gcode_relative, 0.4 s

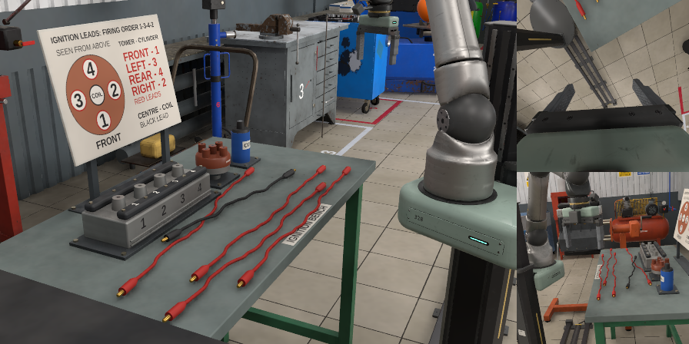R -247 -467 1122, 0 0 -100, 0 -100 0, 110. Base. Camera 1129 600 1397, -61 -71 -35, -76 65 0

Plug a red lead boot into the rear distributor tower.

M100 (base) 93.8 38.5 -8.5
